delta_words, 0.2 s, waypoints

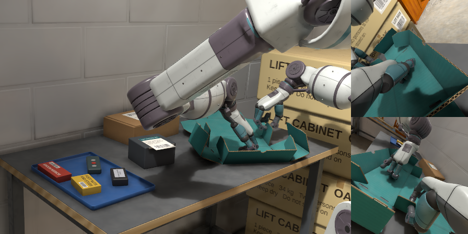R 389 517 1709, -1 100 4, -97 0 -23, 0, tips 24 49 132, 28 67 136, 9 54 88. L 236 561 1554, -25 96 15, -94 -20 -28, 0, tips 83 -118 99, 33 -101 130, 7 -102 136. Base. Camera 571, 2 27 96, 100 -6 0

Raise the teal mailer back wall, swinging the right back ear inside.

R right 6 up 11 near 18 tipaway 3 tipleft 1t503518490i503481487m500500496 L left 2 down 14 near 2 tipnear 2 tipleft 3i500498500m501485508 B500500500
